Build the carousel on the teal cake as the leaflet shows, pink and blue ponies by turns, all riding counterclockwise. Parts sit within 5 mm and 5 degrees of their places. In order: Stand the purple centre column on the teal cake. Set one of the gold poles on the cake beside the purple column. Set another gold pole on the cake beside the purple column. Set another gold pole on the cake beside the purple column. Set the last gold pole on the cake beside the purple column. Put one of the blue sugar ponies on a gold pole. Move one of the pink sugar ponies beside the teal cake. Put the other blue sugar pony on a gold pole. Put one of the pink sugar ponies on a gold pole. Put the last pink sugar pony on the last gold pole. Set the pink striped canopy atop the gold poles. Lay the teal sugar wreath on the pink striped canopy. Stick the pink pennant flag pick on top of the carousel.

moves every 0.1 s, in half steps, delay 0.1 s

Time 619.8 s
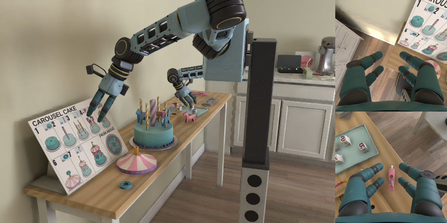C517 R535623703549582531553500415032t519476631i519524631m481524631r481476631e582561679 L446569482450587501501500600034t519525631i519475631m481475631r481525631e537491450

R502522499500502500500e494500502
R502544499500504500500e486500503
R502564499500506500500e478500503
R502570499500506500500e472500505
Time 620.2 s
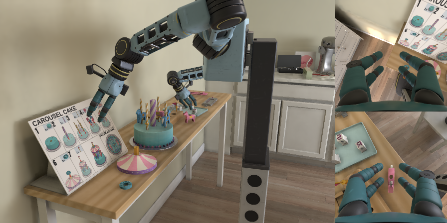C517 R535629703550581530552500414032t519476631i519524631m481524631r481476631e580561679 L446569482450587501501500600034t519525631i519475631m481475631r481525631e537491450

R502574499501506502500e470500506
R502572499e470500504
R502562499e474500505
R502546499e478498503
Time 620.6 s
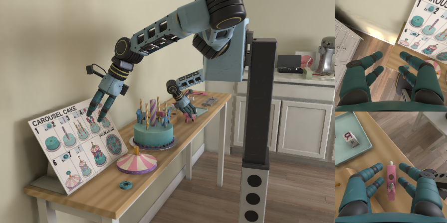C517 R535641703551581529549500413032t519476631i519524631m481524631r481476631e574561680 L446569482450587501501500600034t519525631i519475631m481475631r481525631e537491450

R502526499e489498504
R502512499
hold
hold
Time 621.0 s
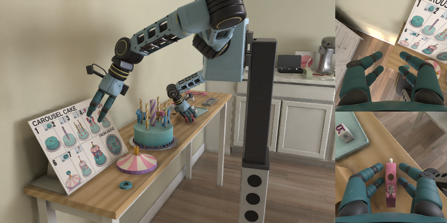C517 R535645702550581529549500413032t519476631i519524631m481524631r481476631e573561680 L446569482450587501501500600034t519525631i519475631m481475631r481525631e537491450

hold
Rt500505500i500495500m500495500r500506500
Rr500510500
Rt500505500i500495500m500495500r500505500
Rt500505500i500495500m500495500r500505500
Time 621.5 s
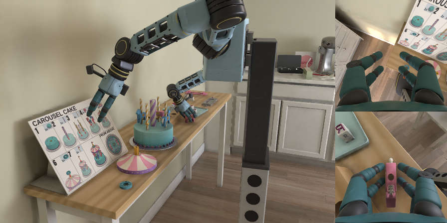C517 R535645702550582529549500413023t519481631i519520631m481520631r481482631e573561680 L446569482450587501501500600034t519525631i519475631m481475631r481525631e537491450

Rt500505500i500495500m500495500r500503500
Rt500501500i500499500m500499500r500501500
Rt500501499i500498499m500498499r500502499
Rt500502499i500496499m500497499r500503499
hold
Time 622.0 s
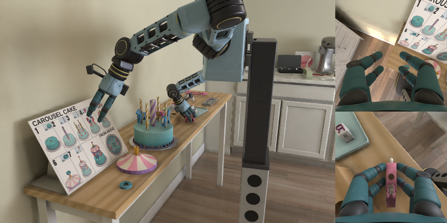C517 R535645703550582529549500413018t519483631i519517631m481515631r481485630e573561680 L446569482450587501501500600034t519525631i519475631m481475631r481525631e537491450

hold
R502496499
R502494499
R502490499
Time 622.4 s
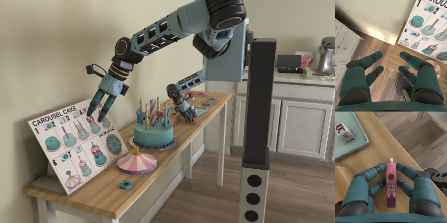C517 R535645702550582529549500413017t519484631i519517631m481514630r481486630e573561680 L446569482450587501501500600034t519525631i519475631m481475631r481525631e537491450

R503488501
R503484501
R502482499
hold
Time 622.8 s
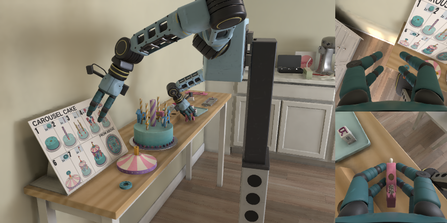C517 R535642703550582529549500413016t519484631i519516631m481514630r481486630e574560681 L446569482450587501501500600034t519525631i519475631m481475631r481525631e537491450

R502492499
hold
hold
hold
R502490499
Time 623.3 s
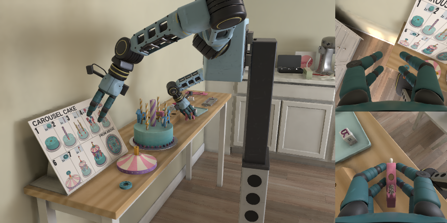C517 R535641703550582529549500413016t519484631i519516631m481514630r481487630e574559681 L446569482450587501501500600034t519525631i519475631m481475631r481525631e537491450

R501478497500498500500
R498466494500492500500
R497460491500486500500
R490454482500478500500
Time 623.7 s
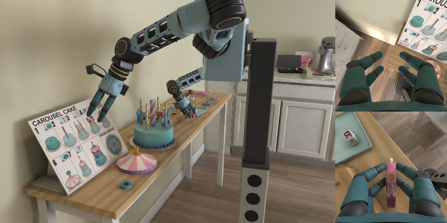C517 R534638702549582530552500414016t519484631i519516631m481514630r481487630e575557683 L446569482450587501501500600034t519525631i519475631m481475631r481525631e537491450

R483448474500472500500
R474442462500466500500
R469436453499460498500e496470518
R465432447499456498500e489472518
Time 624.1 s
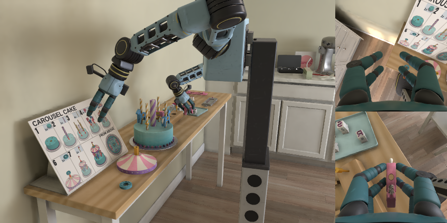C517 R530627696542582540568501427016t519484631i519516631m481514630r481487630e576552686 L446569482450587501501500600034t519525631i519475631m481475631r481525631e537491450

R461430441499454498500e483472518
R462432437499454498500e478476516
R460432438500454500500e471476514
R459434436500452500500e466478512
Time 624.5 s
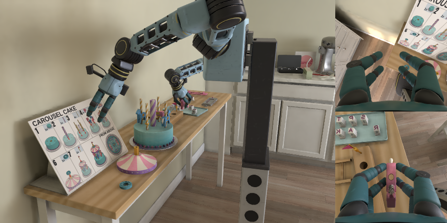C517 R523615686529581550586501449016t519484631i519516631m481514630r481487630e573548689 L446569482450587501501500600034t519525631i519475631m481475631r481525631e537491450

R458436434498452501500e463482509
R458438432497452499500e458486506
R458440432499452498500e453488505
R457440430500452500500e446490502
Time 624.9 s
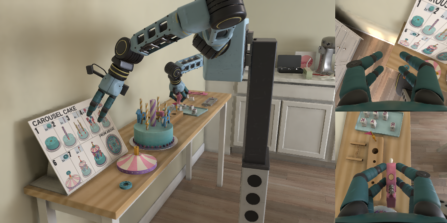C517 R515604674514582556597500476016t519484631i519516631m481514630r481487630e566545690 L446569482450587501501500600034t519525631i519475631m481475631r481525631e537491450

R459442429500454500500e443488500
R458444428500454500500e434482499
R458446428500454500500e425470498
R458448426500452500500e421462497
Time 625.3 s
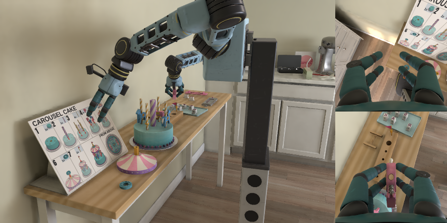C517 R507594662497581558600500504016t519484631i519516631m481514630r481487630e555542690 L446569482450587501501500600034t519525631i519475631m481475631r481525631e537491450

R458450426499452498500e419460492
R457454424499452498500e421466485
R456458422499452498500e424468482
R458460419498452501500e424462475
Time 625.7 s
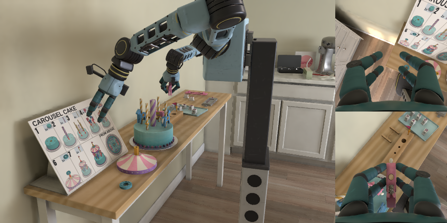C517 R500587650483581556596500529016t519484631i519516631m481514630r481487630e541536687 L446569482450587501501500600034t519525631i519475631m481475631r481525631e537491450

R458464419498452501500e425452471
R457470417498452501500e425446466
R455476418498452501500e429444461
R454484416498452501500e431440454
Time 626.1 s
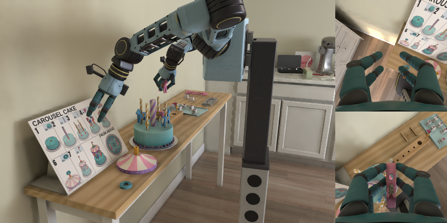C517 R491581635468581548583500556016t519484631i519516631m481514630r481487630e528527681 L446569482450587501501500600034t519525631i519475631m481475631r481525631e537491450

R454490416498452501500e436438450
R455502418498454501500e446456453
R459510423498456501500
R464516432498460501500
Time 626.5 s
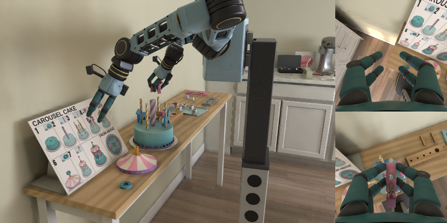C517 R483580620456581538565499576016t519484631i519516631m481514630r481487630e517519673 L446569482450587501501500600034t519525631i519475631m481475631r481525631e537492450

R468520443498464501500
R474524454498470501500
R479524465498476501500
R487518475498482501500
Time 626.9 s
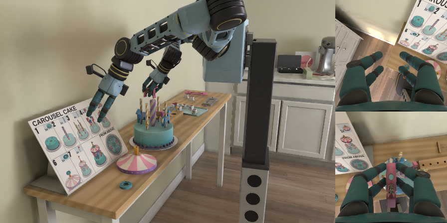C517 R477584609449581527546499589016t519484631i519516631m481514630r481487630e514520668 L446569482450587501501500600034t519525631i519475631m481475631r481525631e537492450

R492512484498486501500
R497508491
R498506494498494501500
hold
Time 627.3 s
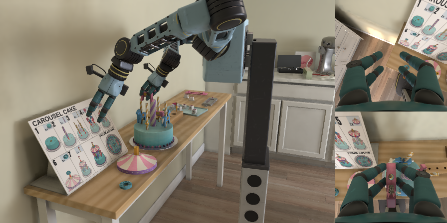C517 R475586607447581524540500591016t519484631i519516631m481514630r481487630e513521667 L446569482450587501501499600034t519525631i519475631m481475631r481525631e537492450

hold
hold
hold
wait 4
R503510501501500502500
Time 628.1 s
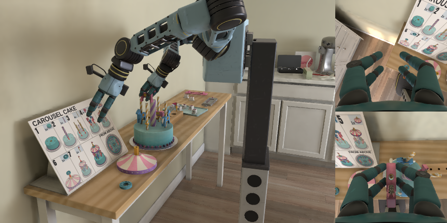C517 R475587606447581523540500592016t519484631i519516631m481514630r481487630e513521667 L446569482450587501501499600034t519525631i519475631m481475631r481525631e537492450

R503522501501498504500
R503532501
R504532501
R503526501
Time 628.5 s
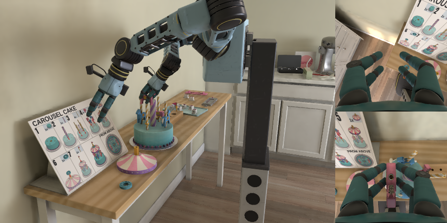C517 R475591606445581523539500592016t519484631i519516631m481514630r481487630e513524666 L446569482450587501501499600034t519525631i519475631m481475631r481525631e537492450

R503516501
hold
R505504502
hold
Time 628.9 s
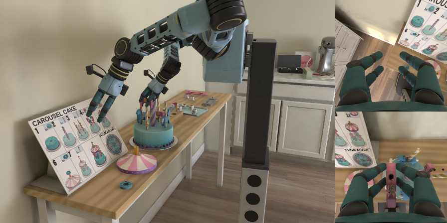C517 R475594606445580523539500592016t519484631i519516631m481514630r481487630e513525666 L446569482450587501501499600034t519525631i519475631m481475631r481525631e537492450

R503500501
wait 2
R503500501
R503502501
R503504501
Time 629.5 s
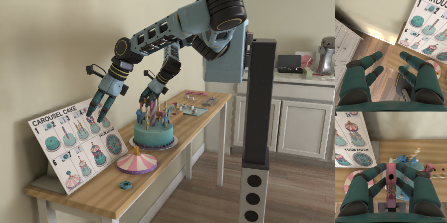C517 R475594606445581523539500592016t519484631i519516631m481514630r481487630e513525666 L446569482450587501501499600034t519525631i519475631m481475631r481525631e537492450

R503504501
hold
hold
hold
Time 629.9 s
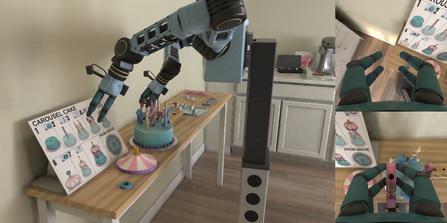C517 R475594606445581523539500592016t519484631i519516631m481514630r481487630e513525666 L446569482450587501501499600034t519525631i519475631m481475631r481525631e537492450

R503500501
hold
hold
R503500501t500499500i500501500
hold
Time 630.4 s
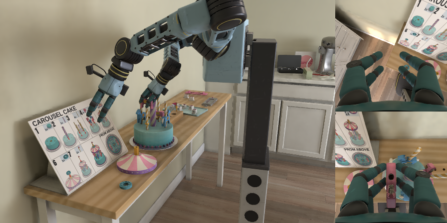C517 R475595606445581523539500592016t519484631i519516631m481514630r481487630e513526666 L446569482450587501501499600034t519525631i519475631m481475631r481525631e537492450

hold
Rt500499500i500501500
R503500503
hold
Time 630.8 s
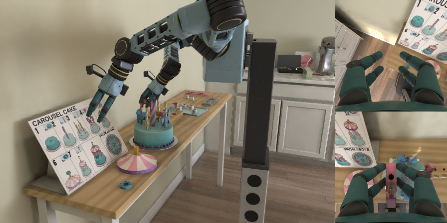C517 R475595606445581523539500592019t519482631i519518631m481513630r481487630e513526666 L446569482450587501501499600034t519525631i519475631m481475631r481525631e537492450

hold
hold
hold
R503500501
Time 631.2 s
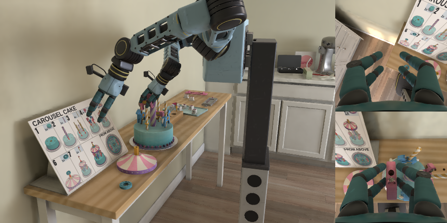C517 R475595607445581523539500592020t519482631i519518631m481513630r481487630e513526666 L446569482450587501501499600034t519525631i519475631m481475631r481525631e537492450

R503502501
R503504501
R503504501
R503504501
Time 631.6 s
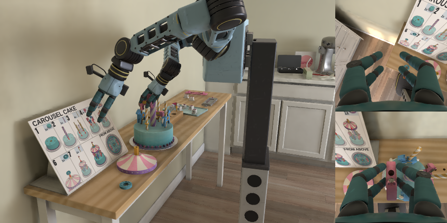C517 R475595606445581523539500592020t519482631i519518631m481513630r481487630e513526666 L446569482450587501501499600034t519525631i519475631m481475631r481525631e537492450

R503504501
R503504501
R503504501
hold
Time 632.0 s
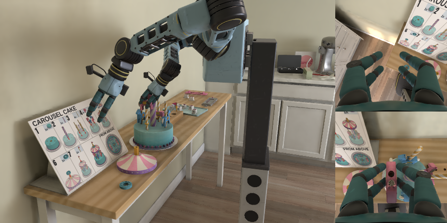C517 R474596606445580523539500592020t519482631i519518631m481513630r481487630e513526666 L446569482450587501501499600034t519525631i519475631m481475631r481525631e537492450

hold
hold
R503504501
R503508501
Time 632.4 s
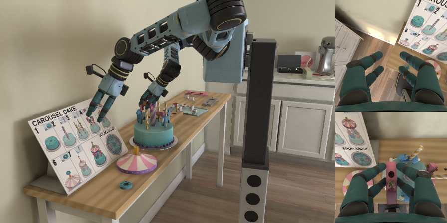C517 R474596606445581523539500592020t519482631i519518631m481513630r481487630e513527665 L446569482450587501501499600034t519525631i519475631m481475631r481525631e537492450

R503512501
R503512503
R505512502
R504512501
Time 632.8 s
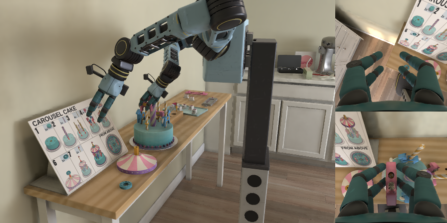C517 R474599607445581523539500592020t519482631i519518631m481513630r481487630e513528665 L446569482450587501501499600034t519525631i519475631m481475631r481525631e537492450

R503512501
R503510501
R503506501
hold
